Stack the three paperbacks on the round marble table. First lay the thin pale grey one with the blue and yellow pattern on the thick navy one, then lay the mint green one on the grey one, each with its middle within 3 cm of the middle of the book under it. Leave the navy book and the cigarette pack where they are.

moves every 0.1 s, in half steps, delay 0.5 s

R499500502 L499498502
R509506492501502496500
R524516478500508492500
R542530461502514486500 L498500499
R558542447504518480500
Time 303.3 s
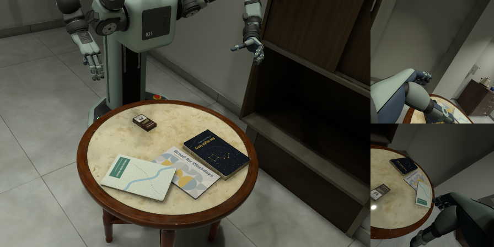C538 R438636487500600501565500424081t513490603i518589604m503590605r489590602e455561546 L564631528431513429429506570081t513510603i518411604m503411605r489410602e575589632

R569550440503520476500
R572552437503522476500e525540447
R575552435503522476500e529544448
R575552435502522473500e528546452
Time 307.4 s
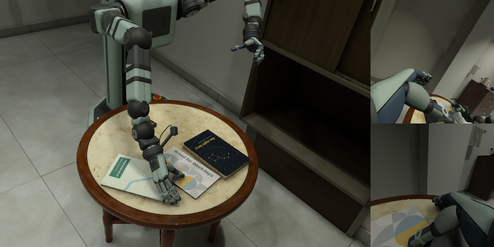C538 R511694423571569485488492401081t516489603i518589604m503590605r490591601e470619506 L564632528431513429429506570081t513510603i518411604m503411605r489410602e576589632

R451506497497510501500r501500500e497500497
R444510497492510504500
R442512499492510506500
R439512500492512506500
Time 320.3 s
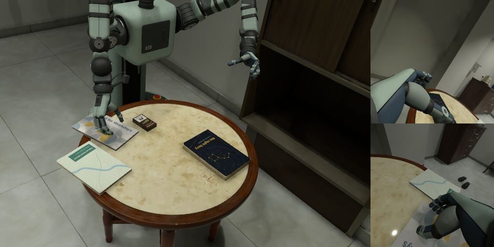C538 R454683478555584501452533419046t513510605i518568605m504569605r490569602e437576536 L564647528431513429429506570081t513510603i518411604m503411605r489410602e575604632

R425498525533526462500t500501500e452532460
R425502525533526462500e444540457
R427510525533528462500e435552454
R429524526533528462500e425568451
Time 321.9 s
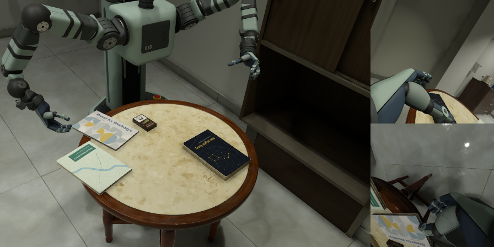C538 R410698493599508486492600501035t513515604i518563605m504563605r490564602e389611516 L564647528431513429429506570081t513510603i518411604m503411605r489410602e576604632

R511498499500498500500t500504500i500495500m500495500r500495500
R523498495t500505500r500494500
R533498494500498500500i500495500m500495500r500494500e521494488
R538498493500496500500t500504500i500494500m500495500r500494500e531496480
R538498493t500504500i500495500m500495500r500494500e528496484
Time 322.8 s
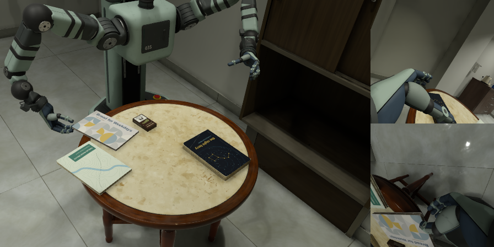C538 R414698492599508487492600501026t513519604i518558605m504558605r490558603e391610514 L564647528431513429429506570081t513510603i518411604m503411605r489410602e576604632

Rt500505500i500494500m500495500r500494499
Rt500499500i500494500m500495500r500495499
Rm500495500
Rt500507498i500496498m500499499r500499500
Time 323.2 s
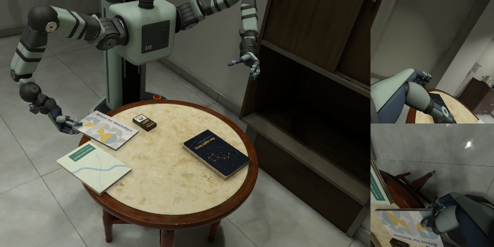C538 R422698490599508488492600501016t513524605i518552606m504552605r490551603e396609512 L564647528431513429429506570081t513510603i518411604m503411605r489410602e575604632

Rt502524491i499488494m500496497r500497499
R500492500t504537481i498481489m500492494r501495498
R500486500498500499500t506541476i498477486m501490494r501493497
R502476501499500497500t506539477i497477486
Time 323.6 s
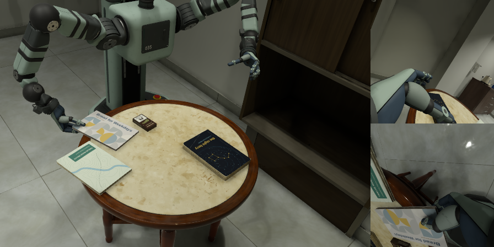C538 R424698490599508488492600501007t513526605i518545606m504546605r490544602e397608512 L564647528431513429429506570081t513510603i518411604m503411605r489410602e576604632

R504466501499500496500i497476486
R508454500500500492500t505538477i498476486r501493497
R510444501499500489500
R508448500499500491500
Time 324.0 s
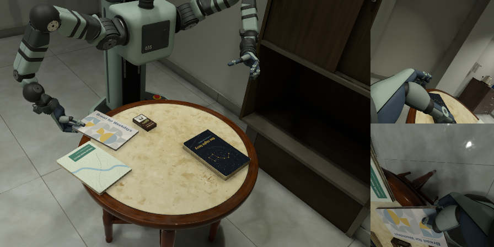C538 R424698490599508488492600501002t513528604i518543605m503544604r489544602e397608512 L564647528431513429429506570081t513510603i518411604m503411605r489410602e576604632

R508458500498500493500
R506474500
hold
R499496502501500498500
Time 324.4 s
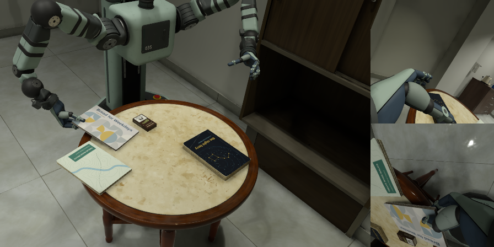C538 R425691490599505488495600501002t514528604i518543605m507543604r489541602e398604514 L564647528431513429429506570081t513510603i518411604m503411605r489410602e576604632

R499498502
hold
R513488500
R530476499498502499500
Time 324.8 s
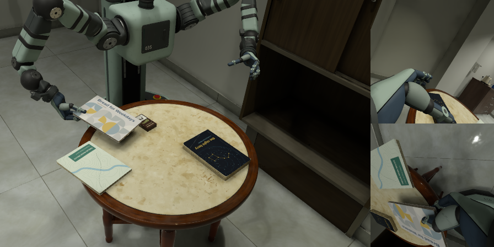C538 R427682490599500488500600500002t514528604i517543605m507543603r489540601e400600517 L564647528431513429429506570081t513510603i518411604m503411605r489410602e576604632

R552466495498504499500
R571464495499506497500
R584474493497506497500
R591484491496508499500
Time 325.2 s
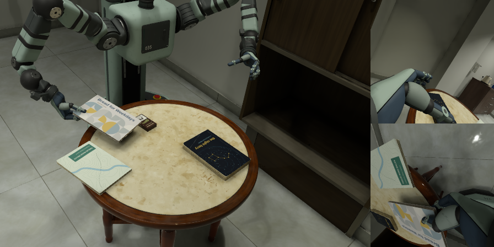C538 R427682490599500488500600500002t514528604i517543605m507543603r489540601e399600517 L564647528431513429429506570081t513510603i518411604m503411605r489410602e576604632

R593492491498508499500t505539475m497490494r502495498
R595496492496508499500
R595498492496508499500e559494491
R593498491497508497500e563496493
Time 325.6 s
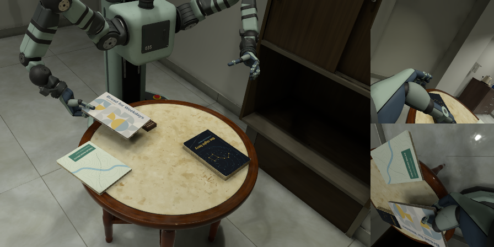C538 R437676489599499485501600499002t514528604i517543605m507543603r489540601e407593519 L564647528431513429429506570081t513510603i518411604m503411605r489410602e576604632

R595498490497508497500e564498495
R595498490499508497500e567498500
R595496492498508499500e570498503
R595496492496508499500e575500509
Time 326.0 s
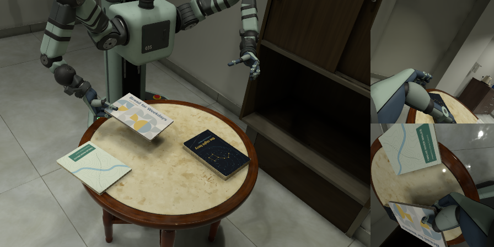C538 R457674486598498480501600497002t515528604i517543605m507543603r490540601e418589519 L564647528431513429429506570081t513510603i518411604m503411605r489410602e576604632

R595496490497508497500
R595498490497508497500
R591502491496508499500
R586512493498506499500
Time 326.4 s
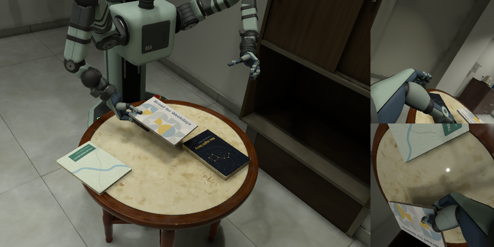C538 R478674483597497474502600495002t515529604i517543605m507543603r491540601e432588518 L564647528431513429429506570081t513510603i518411604m503411605r489410602e575604632

R571522495503506503500
R549530497509506511500
R528532498513504519500
R513532500518502524500t503539476m497489494r500496498e540508525
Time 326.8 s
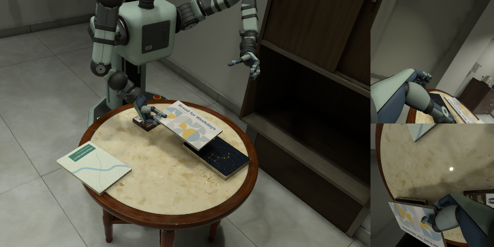C538 R499674481595496469502600493002t515529604i517543605m507543603r491540601e448589521 L564647528431513429429506570081t513510603i518411604m503411605r489410602e575604632

R502528501519500527500e536506526
R500524500518500531500e528504524
R500520500515500532500m498491495r501495497e518500516
R500516500513500531500r501493496e508498509
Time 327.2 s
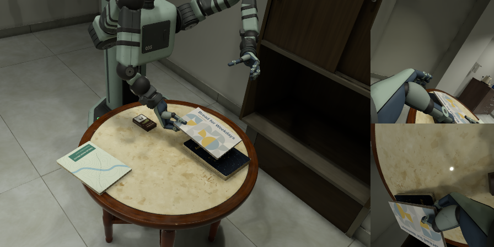C538 R514680479593501464497600496002t515529604i517543605m507543603r491540601e463592525 L564647528431513429429506570081t513510603i518411604m503411605r489410602e575604633

R498514499511502531500e501500503
R500512500512502529500t505538477m498488492r501490495e499502497
R500510500511500524500e500504494
R499510502509500519500i498477487m498490494e504508493
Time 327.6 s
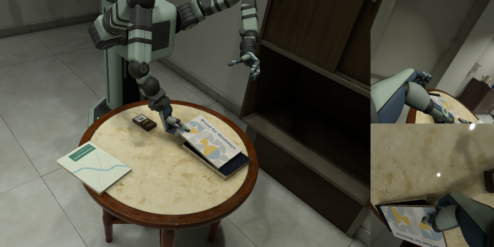C538 R516687479590525465477597509001t514529604i517543605m506543604r490541602e470593531 L564647528431513429429506570081t513510603i518411604m503411605r489410602e575604633

R499510502506500514500t506541476i498478488m500495497r502490495e506508495
hold
R497508503i498479488m498491494
Rm500494496r503489494
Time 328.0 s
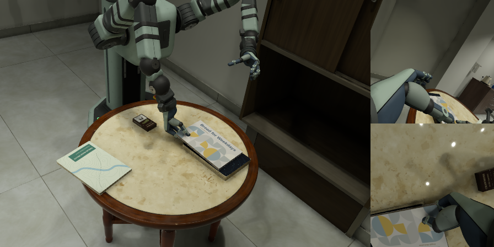C538 R516690479582546467457589516002t513528604i517543605m506543604r489543603e471592532 L564647528431513429429506570081t513510603i518411604m503411605r489410602e575604633

hold
R493506508m498491494r505489494
R488506513m499493496
R484506516m500495497r504487493
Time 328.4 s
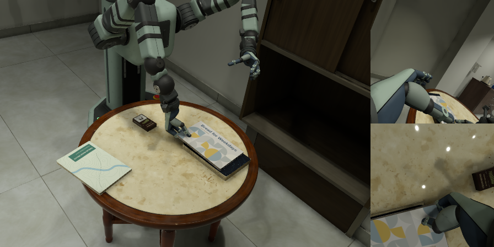C538 R516691478580552468452586519003t513526604i518542605m504542604r488542603e470592531 L564647528431513429429506570081t513510603i518411604m503411605r489410602e576604632

R483508516r498494496
Rm501497498
Ri498479489m500496498r499492495
R492506504
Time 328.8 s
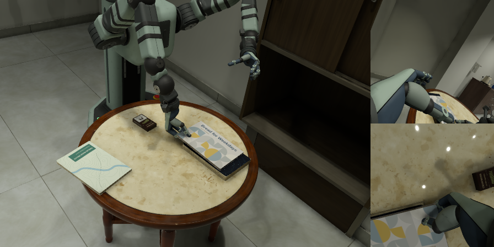C538 R516691479580551468452586518003t513526604i518542605m504542604r488542603e470592531 L564647528431513429429506570081t513510603i518411604m503411605r489410602e576604632

Rm500495497r502490494
R494506505505498510500t504538480i498481490m501496498r502492495
Rt501517495i499492497m501499499r501496498
Rt500499500i500501500m500501500r500501500
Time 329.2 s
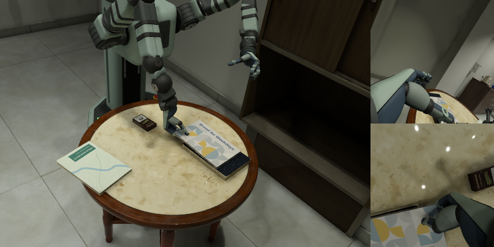C538 R514691481580552468452586518004t513526604i518543605m503543604r490543603e470591532 L564647528431513429429506570081t513510603i518411604m503411605r489410602e575604632

hold
Rt500501499m500501500r500501500
Rt500501499i500500499m500501500r500501500
Rt500500499i500501499m500503500r500502500
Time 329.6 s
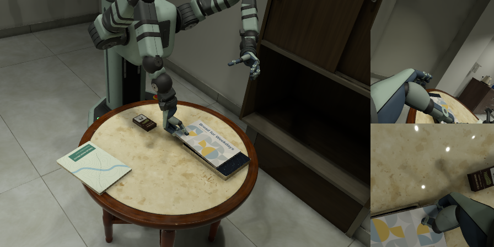C538 R514691481579552469451585519004t513526604i518543605m503543604r489542602e470591532 L564647528431513429429506570081t513510603i518411604m503411605r489410602e575604632

Rt500498499i500507499m500508500r500506500
Rt499495500i500513500m500511501r500514500
Rt499493500i500517500m500513501r501511499
Rt499493501i500518500m500512501r501510499
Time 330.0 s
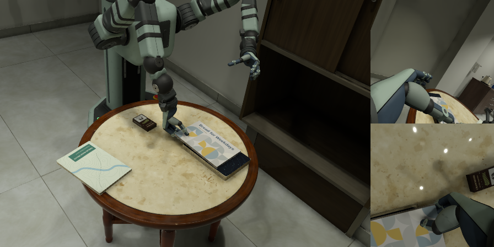C538 R513692481578555470449584520010t513522605i518546605m503544604r488544603e470591533 L564647528431513429429506570081t513510603i518411604m503411605r489410602e575604633

Rt500496500i500508500m500511500r501509500
Ri500501501m500511501r500506500
R496504501t500501500m501510501
Rm501511502r500501500
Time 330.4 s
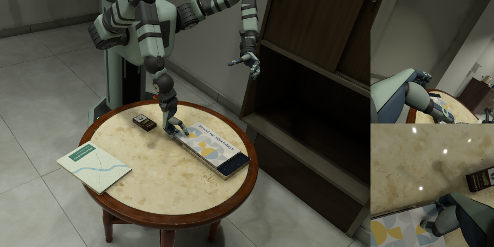C538 R513692482577556470448583520021t513520604i518555605m503553605r488553603e470591533 L564647528431513429429506570081t513510603i518411604m503411605r489410602e575604633

Ri500499500m501512502
R494504500m500513502r500501500
R494502500m500514502
R491502501m500514502
R486504504m500514502
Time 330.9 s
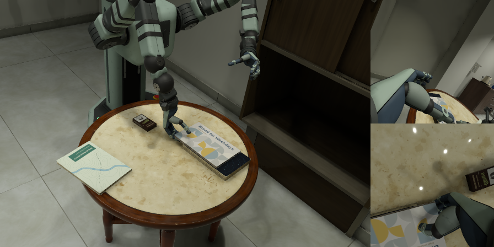C538 R514691481578555470448583520033t513515604i518564606m503558604r489563602e470591533 L564647528431513429429506570081t513510603i518411604m503411605r489410602e575604633

R481504507m500514501
R474506511m500514501
R467506513
R467506511
R474506509m500514501
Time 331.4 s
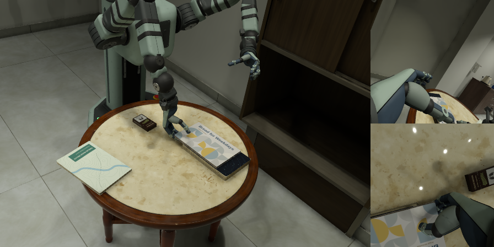C538 R513691482578555470448583520034t513516604i518563605m504561605r489564602e470591533 L564647528431513429429506570081t513510603i518411604m503411605r489410602e576604632

R483506507
hold
Rm499514501
hold
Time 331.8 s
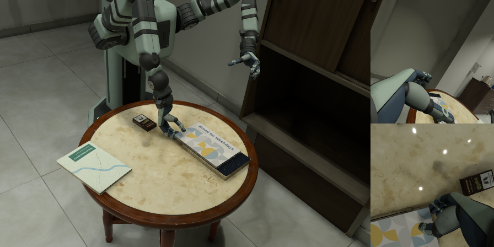C538 R509691483578555470448583520034t513516604i518563605m504562605r489564602e468589534 L564647528431513429429506570081t513510603i518411604m503411605r489410602e575604632

hold
R500504508500508500500
R508500515500518500500m499514502
R516498524502524501500e502492515
R523496528503530499500e495490511
R525494527501532498500m498508500e476490490
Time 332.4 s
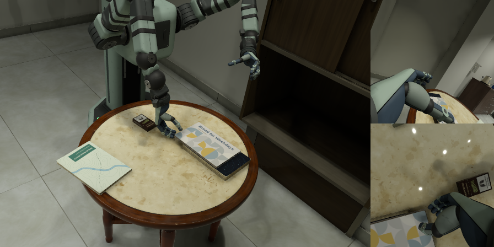C538 R507691484578555470448583520035t513516604i518563605m504562605r489564602e467588534 L564647528431513429429506570081t513510603i518411604m503411605r489410602e576604632

R524496524500528500500m498505500e443498447
R523494522501526498500m499502500e419520405
R521490519501526498500m499499500e423552386 L496498499
R517486512501526498500m500495499e447572395
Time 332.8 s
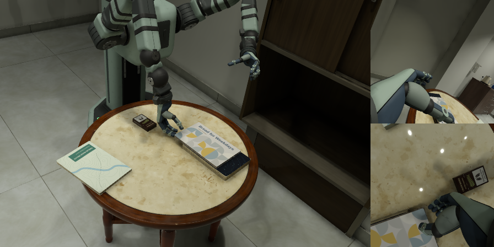C538 R508690486573556461450583525037t513516604i518563605m504568606r489564602e468587537 L564647528431513429429506570081t513510603i518411604m503411605r489410602e575604632

R513488498498518499500m501492499e479558435
R514494488m501492499e504532474
R518498483e515516492
R521498479500502500500
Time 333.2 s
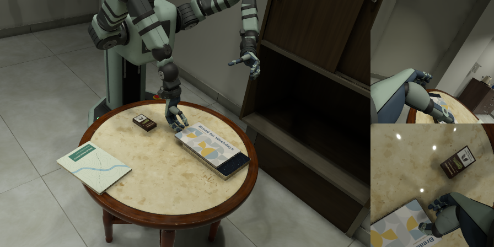C538 R513689491564556448456583535040t513516604i518563605m502573607r489564602e457587527 L564647528431513429429506570081t513510603i518411604m503411605r489410602e575604633

R522500477
R522500476m500498500
R520500477
R517498480m500499499
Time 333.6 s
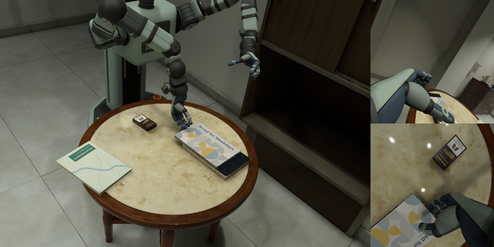C538 R517687491557556440462583540036t513516604i518563605m503566606r489564602e450598512 L564647528431513429429506570081t513510603i518411604m503411605r489410602e575604633

R510498488
hold
R494500506
R488498511
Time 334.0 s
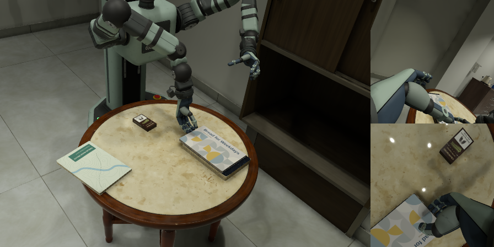C538 R522687486557556439462583541035t513516604i518563605m503564606r489564602e454600512 L564647528431513429429506570081t513510603i518411604m503411605r489410602e575604633

R491498508m500500501
hold
hold
hold
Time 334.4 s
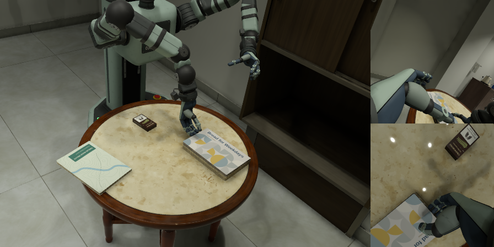C538 R525687483557556440462583541035t513516604i518563605m503563605r489564602e456601512 L564647528431513429429506570081t513510603i518411604m503411605r489410602e575604633

hold
hold
hold
hold
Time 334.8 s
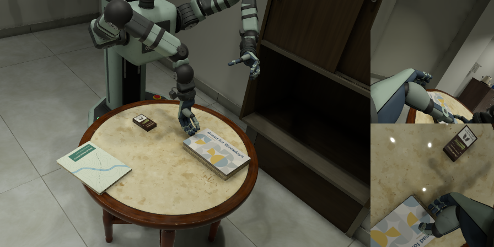C538 R523687484557556439462583541035t513516604i518563605m503563606r489564602e454600512 L564647528431513429429506570081t513510603i518411604m503411605r489410602e575604633

R477492493499496497500
R450484484497492495500
R420480475494490492500
R401482469493486489500
R387486465493484489500
R384492464493484487500
R383494465493484489500
R389494467493486489500
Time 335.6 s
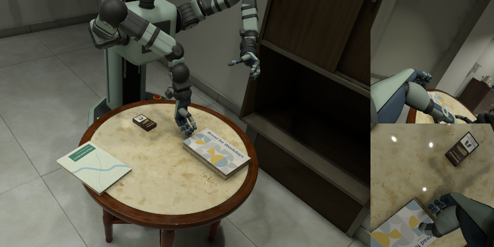C538 R518686483560554441462584539035t513516604i518563605m503563606r489564602e448599511 L564647528431513429429506570081t513510603i518411604m503411605r489410602e575604633

R408494473494488492500
R429496480496490492500
R439496481495492494500e425568518
R441498481497492495500e427614511
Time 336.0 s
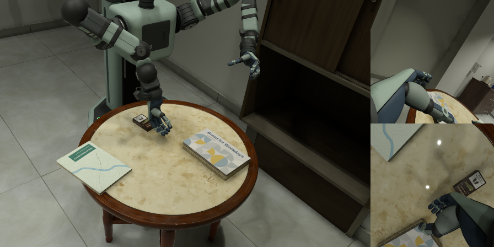C538 R496682475570545445466589530035t513516604i518563605m503563606r489564602e418601508 L564647528431513429429506570081t513510603i518411604m503411605r489410602e575604633

R440498483497492495500e441652507
R436498482497492495500e460646513
R435496482495492494500e477616520
R425496479496490492500e484588524
